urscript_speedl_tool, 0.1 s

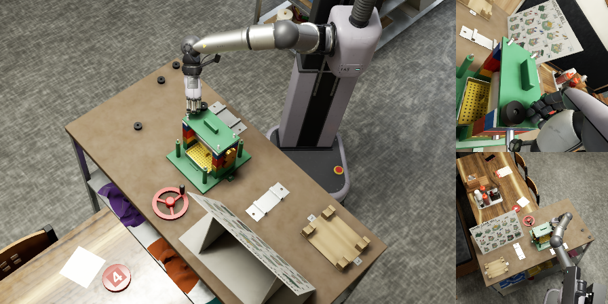R -19 1446 1120, 1 100 1, 5 1 -100, 34, tips 13 16 104, 18 63 105, 4 63 105, -11 63 102. Base. Camera 1646, 5 84 54, 100 -6 0

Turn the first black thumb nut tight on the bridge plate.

speedl(in_tool([0.007, 0.002, -0.003, 0.00, 0.00, 0.00]), a=5)
rq_move(149)
set_thumb([0.000, 0.000, 0.000])
set_index([0.000, 0.000, 0.000])
set_middle([0.000, 0.000, 0.000])
set_ring([0.000, 0.000, 0.000])
set_base([0.000, 0.000, 0.00])
